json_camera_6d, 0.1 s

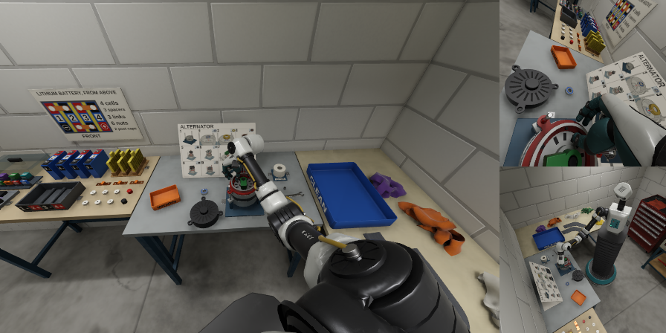R -77 50 830, 7 77 64, -89 -25 39, 20, tips 15 29 125, 24 64 125, 6 64 125, -10 40 66, -22 39 60. Base. Head -37 41. Camera 733, 0 -75 -66
{"arm": {"position": [-0.077, 0.050, 0.830], "rotation": [-0.457, 0.592, -0.664, -0.887, -0.245, 0.391], "gripper": 0.020, "thumb": [0.015, 0.029, 0.125], "index": [0.024, 0.064, 0.125], "middle": [0.006, 0.064, 0.125], "ring": [-0.010, 0.040, 0.066], "little": [-0.022, 0.039, 0.060]}, "base": [0.000, 0.000, 0.000], "head": [-0.647, 0.722]}

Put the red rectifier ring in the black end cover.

{"arm": {"position": [-0.077, 0.050, 0.830], "rotation": [-0.457, 0.592, -0.664, -0.887, -0.245, 0.391], "gripper": 0.009, "thumb": [0.015, 0.035, 0.125], "index": [0.024, 0.058, 0.126], "middle": [0.006, 0.059, 0.125], "ring": [-0.010, 0.040, 0.066], "little": [-0.021, 0.039, 0.060]}, "base": [0.000, 0.000, 0.000], "head": [-0.647, 0.721]}
